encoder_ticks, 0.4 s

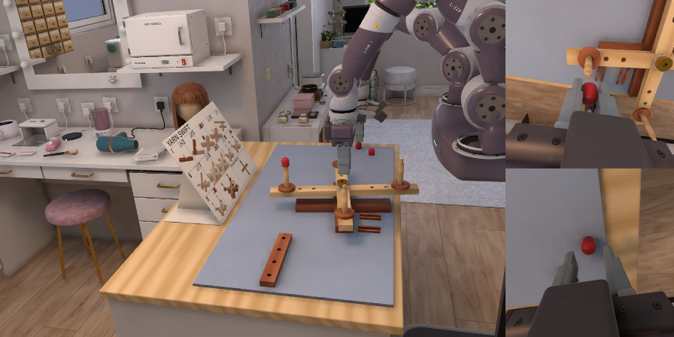R joints 43 49 23 82 -1 26 -42, 376 -483 58, -1 0 -100, 0 -100 0, 37. L joints -3 5 33 109 0 33 3, 374 172 217, -1 0 -100, 0 -100 0, 22. Torso joints 787. Base. Camera 269 1273 703, 28 -88 -40, -96 -27 -8
2534,2606,2308,2982,2036,2346,1571,37,2015,2109,2426,3291,2048,2420,2078,22,787,0,0,2048

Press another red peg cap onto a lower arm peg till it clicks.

2530,2618,2308,2972,2036,2345,1575,37,2017,2118,2431,3286,2048,2410,2076,0,787,0,0,2048
